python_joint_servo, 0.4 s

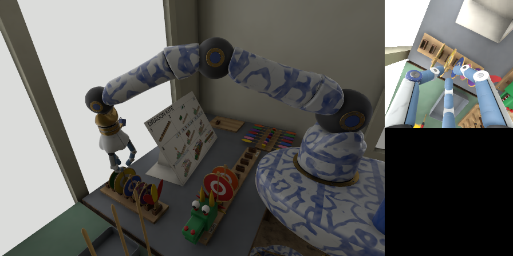R joints -21 62 13 54 -23 66 -143, 638 250 166, 9 -13 -99, -100 -1 -9, 21, tips 0 -19 146, 16 9 147, -16 9 147. Torso joints 574. Base. Camera 114 580 592, 50 -73 -46, -84 -54 -4
arm.servo_j([-0.368, 1.075, 0.234, 0.934, -0.399, 1.149, -2.504])
arm.gripper.move(0.021)
arm.move_thumb(0.000, -0.019, 0.146)
arm.move_index(0.016, 0.009, 0.147)
arm.move_middle(-0.016, 0.009, 0.147)
torso.move(0.574)
base.move(0.000, 0.000, 0.000)

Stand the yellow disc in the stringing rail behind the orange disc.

arm.servo_j([-0.367, 1.076, 0.233, 0.936, -0.401, 1.139, -2.503])
arm.move_thumb(0.000, -0.018, 0.146)
arm.move_index(0.016, 0.009, 0.146)
